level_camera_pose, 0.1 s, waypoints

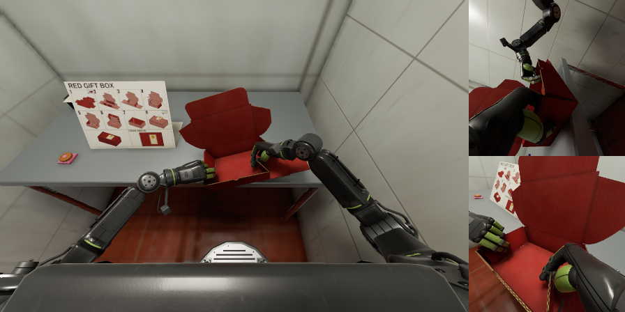R 73 513 339, -42 89 -19, -42 0 91, 0, tips -2 60 112, 20 39 119, 5 45 121, -10 41 58, -21 40 53. L -106 564 325, 37 74 56, -90 44 1, 12, tips 17 -33 123, 24 -61 124, 5 -59 124, -10 -43 56, -22 -42 51. Base. Head 0 54. Camera 1407, 0 81 59, 100 0 0
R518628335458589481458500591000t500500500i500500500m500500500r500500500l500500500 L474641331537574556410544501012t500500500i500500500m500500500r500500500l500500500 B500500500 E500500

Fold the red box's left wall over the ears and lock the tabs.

R517628334453586479464503593000t518510497i500498500m500493495r499501498l500501499 L474641331537575555410543501001t502473488i498510496m500515492r501501500l501502501
